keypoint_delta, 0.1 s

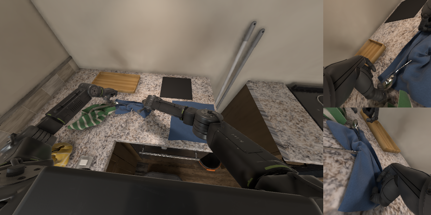R -106 628 435, 0 100 0, -43 0 90, 7, tips 14 25 90, 15 53 91, 5 36 62, -8 34 55, -18 33 50. L -329 574 481, 0 100 0, -34 0 -94, 21, tips 14 -16 90, 14 -63 91, 5 -36 62, -8 -34 56, -18 -33 50. Base. Head 6 54. Camera 1540, 0 81 58, 100 0 0

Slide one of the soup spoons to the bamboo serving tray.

R500502500502499496499499504t501500501i499501501m500500501r500500500l500500500 L494501503498499495501499504t500500500i500500500m500500500r500500500l500500499 B500500500
